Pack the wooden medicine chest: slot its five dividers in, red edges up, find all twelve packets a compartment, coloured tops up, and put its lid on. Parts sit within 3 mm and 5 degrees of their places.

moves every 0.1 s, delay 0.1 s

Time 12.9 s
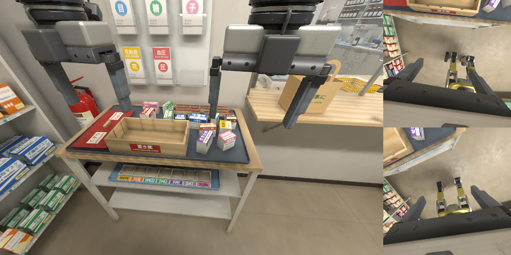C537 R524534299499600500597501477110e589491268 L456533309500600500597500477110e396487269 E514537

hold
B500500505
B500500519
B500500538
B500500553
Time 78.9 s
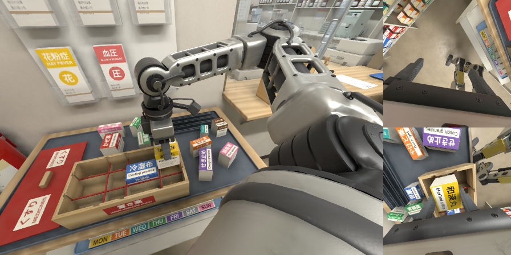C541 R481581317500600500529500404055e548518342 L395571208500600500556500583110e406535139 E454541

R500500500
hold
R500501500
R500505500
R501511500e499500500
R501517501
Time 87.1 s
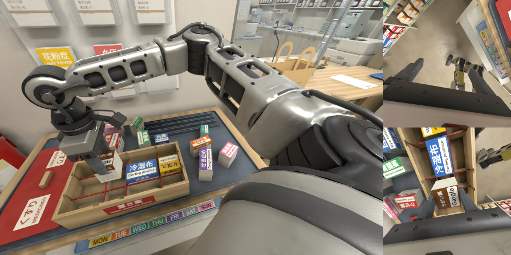C541 R441581305500600500529500404055e506519336 L395571208500600500556500583110e406534139 E454541

R499512500
R500518500
R500523500
R500532500
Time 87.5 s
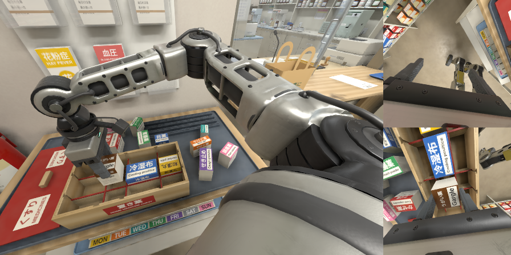C541 R441589305500600500529500404055e505522336 L395571208500600500556500583110e406534139 E454541

R500538500
R500532500
R500520500500501501500
R500509500
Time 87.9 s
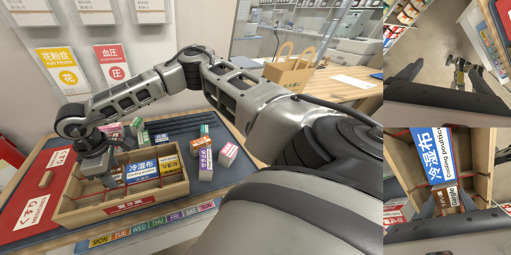C541 R441601305500600500529500404055e504528336 L395571208500600500556500583110e406534139 E454541

hold
hold
R500501500500500500511
hold
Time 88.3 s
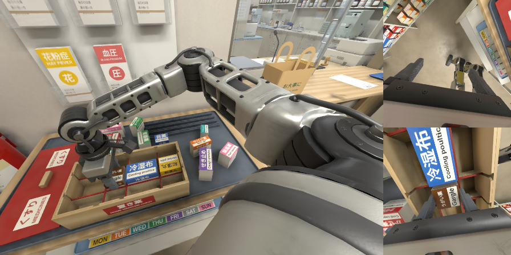C541 R441602306500600500528500404058e504529336 L395571208500600500556500583110e406534139 E454541

hold
hold
R500493499
R500483500
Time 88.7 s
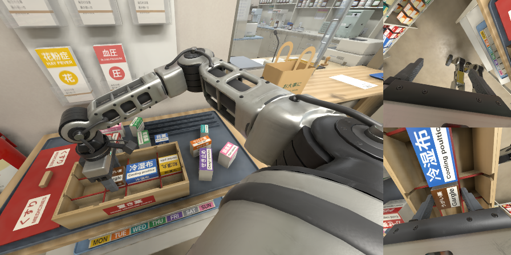C541 R441602305500600500528500404066e504529336 L395571208500600500556500583110e406534139 E454541

R498476503500503500500
R495473509500510500500
R491478517500520500500
R487489525500529500500
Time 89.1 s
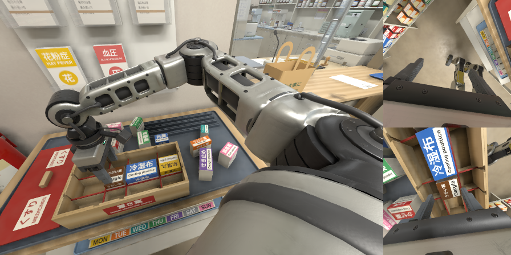C541 R439592308499600500518500402066e505525336 L395571208500600500556500583110e406534139 E454541

R484498528500534500503e495497497
R484501528500536500500
R486500526500536500500
R487500524500536500500
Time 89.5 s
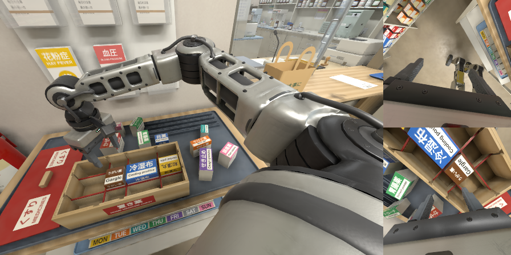C541 R433591320500600500467500406069e503524335 L395571208500600500556500583110e406534139 E454541

R487500523500535500500
R486500524500535500500
R486500526501535500500
R485500527501536500500
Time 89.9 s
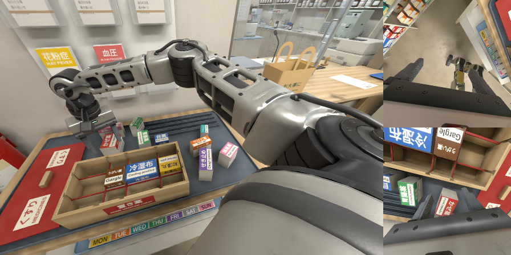C541 R426591332500600500419500441069e498526332 L395571208500600500556500583110e406534139 E454541

R484501528500533500500
R484503528500528500500
R487506522501520500500
R493509511
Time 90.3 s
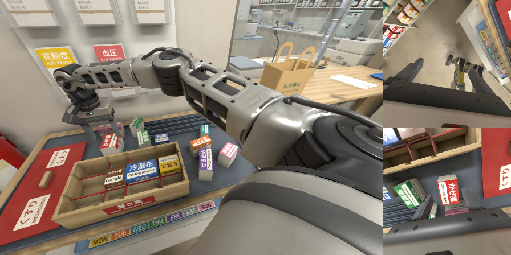C541 R420592343501600499402501479069e489529326 L395571208500600500556500583110e406534139 E454541

R498509503501502501500
R500505501
R500502501
hold
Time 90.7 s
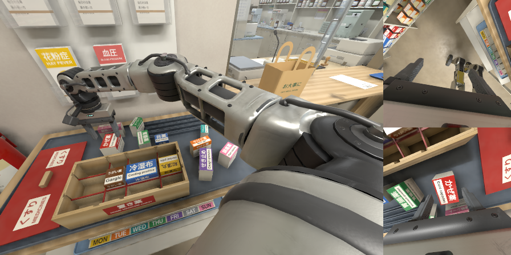C541 R419594344500600500402500481069e489530326 L395571208500600500556500583110e406534139 E454541

hold
hold
R501507501
R502515502500499499500
R502520502
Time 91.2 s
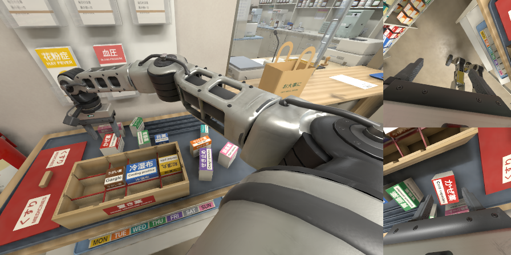C541 R419596344500600500402500481069e489531326 L395571208500600500556500583110e406534139 E454541

R500519501500500500495
R500513500
R500506500500500500493
hold
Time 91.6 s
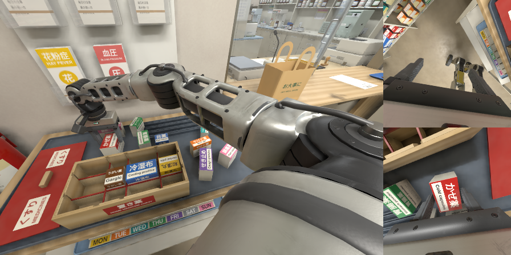C541 R420603345501600500402501480058e488535325 L395571208500600500556500583110e406534139 E454541

R500500500500500500496
hold
R500499500500500500496
R500491500
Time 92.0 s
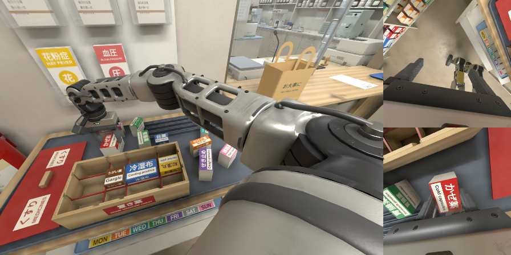C541 R420603345501600500402501480056e488535325 L395571208500600500556500583110e406534139 E454541

R500479499
R500463497
R500453494499498500500
R501455486499487500500
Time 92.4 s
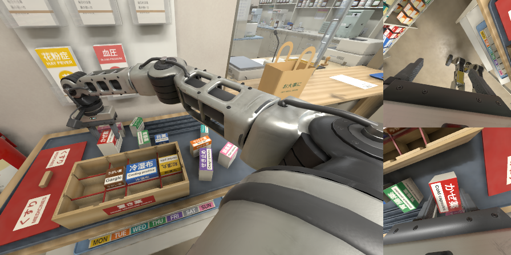C541 R420595344501600500402501480055e489531326 L395571208500600500556500583110e406534139 E454541

R503464477500474500500
R503476472500468500500
R502486471500467500500
R502494471499466500500
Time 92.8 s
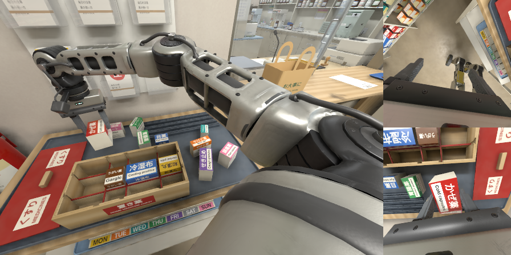C541 R421579336500600500413500450055e492522328 L395571208500600500556500583110e406534139 E454541

R502498472499466499500e503495500
R502499474500466500500e502495500
R502500473500466500500
R503500473500467500500
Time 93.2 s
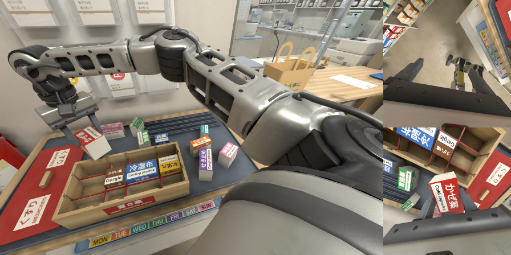C541 R422577323500600500449500414055e493519328 L395571208500600500556500583110e406534139 E454541

R502500472499467500500
R502500470499466500500
R503501468500467499500
R503503470500473500500
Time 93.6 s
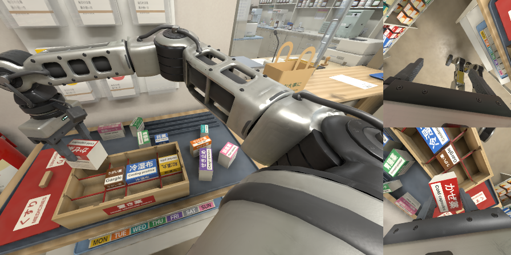C541 R423577311500600500497500400055e493519328 L395571208500600500556500583110e406534139 E454541

R502506474500480500500
R501508484499489500500
R500508494
R500506500
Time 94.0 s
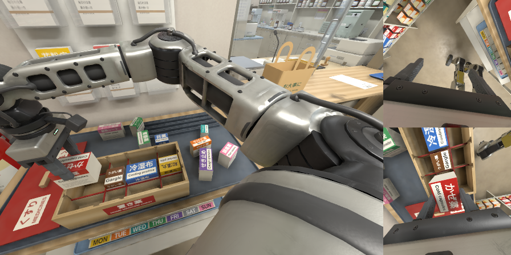C541 R424580300500600500528500404055e491520326 L395571208500600500556500583110e406534139 E454541

hold
R500501500
R500501500501500500500
hold
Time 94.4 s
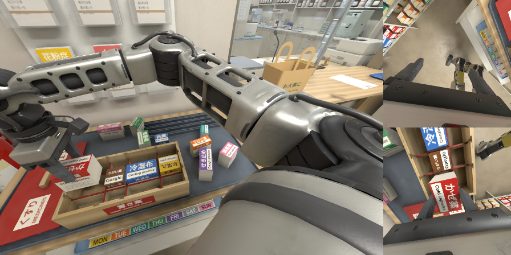C541 R424581300500600500528500404055e490521327 L395571208500600500556500583110e406534139 E454541

hold
R499504500
R499510501
R498517500
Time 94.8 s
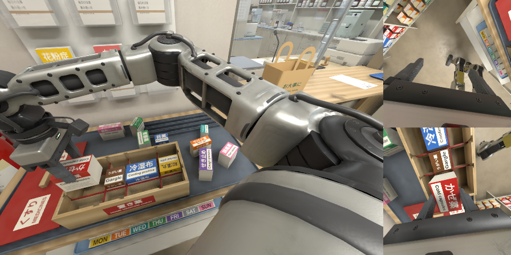C541 R423582300500600500528500404055e490522326 L395571208500600500556500583110e406534139 E454541

R498522500
R499532500
R500538500
R500532500
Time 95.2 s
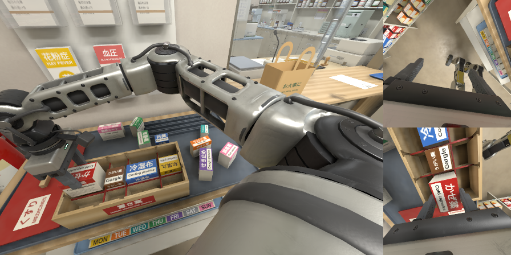C541 R423592300500600500528500404055e489527326 L395571208500600500556500583110e406534139 E454541

R501520500
R500508500
R500502500
hold
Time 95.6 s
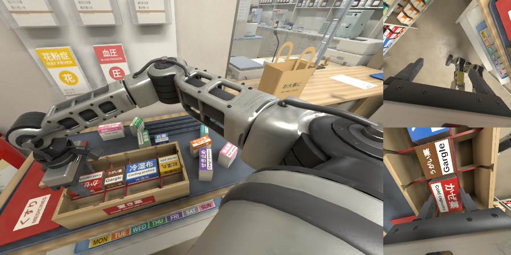C541 R423602300500600501528501404056e489532326 L395571208500600500556500583110e406534139 E454541

hold
R500500500499499500511
hold
R500500500500500500500
hold
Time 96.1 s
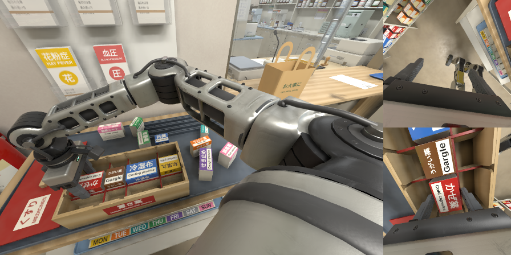C541 R423602300500600500529500404066e489532326 L395571208500600500556500583110e406534139 E454541

R500494500
R500484500
R502476504500500500503
R506474510
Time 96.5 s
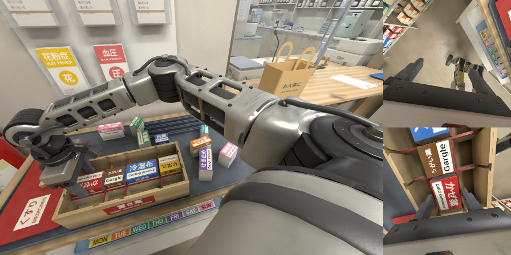C541 R423599300500600500529500404066e489530326 L395571208500600500556500583110e406534139 E454541

R514479523500499500509
R524490540500498500500
R530498552500497500511e538495523
R533501556500496499500
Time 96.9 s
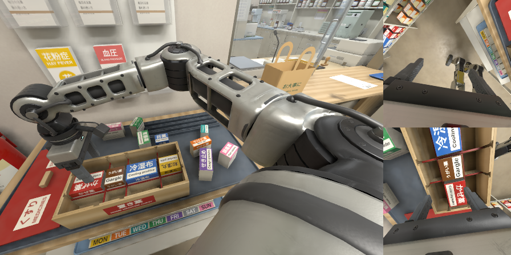C541 R429590310500600500530501405078e497526332 L395571208500600500556500583110e406535139 E454541

R533500556500496499506
R533500557500497500500
R531501552500497500500
R526503543
